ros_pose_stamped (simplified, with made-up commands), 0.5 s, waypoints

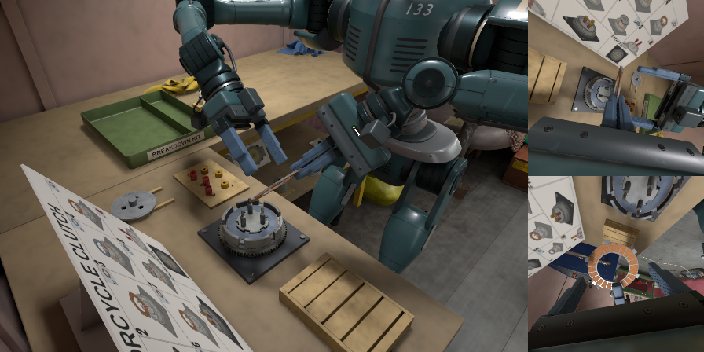R 472 31 207, 0 76 -65, -86 -34 -39, 110. L 454 92 214, 50 -55 -67, 0 -77 63, 2. Base. Camera 784 379 515, -54 -61 -58, -74 67 -1
right_pose: {position: {x: 0.4720, y: 0.0305, z: 0.2072}, orientation: {x: -0.791, y: 0.447, z: 0.206, w: 0.363}}
right_gripper: {position: 0.1100}
left_pose: {position: {x: 0.4540, y: 0.0922, z: 0.2139}, orientation: {x: 0.910, y: 0.087, z: 0.241, w: 0.325}}
left_gripper: {position: 0.0022}
base: {forward: 0.0000, left: 0.0000, turn_left: 0.000}

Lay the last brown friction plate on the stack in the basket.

right_pose: {position: {x: 0.4761, y: 0.0570, z: 0.1860}, orientation: {x: -0.782, y: 0.462, z: 0.213, w: 0.360}}
left_pose: {position: {x: 0.4535, y: 0.0895, z: 0.2137}, orientation: {x: 0.908, y: 0.089, z: 0.240, w: 0.333}}
left_gripper: {position: 0.0000}
base: {forward: -0.0001, left: 0.0001, turn_left: 0.000}
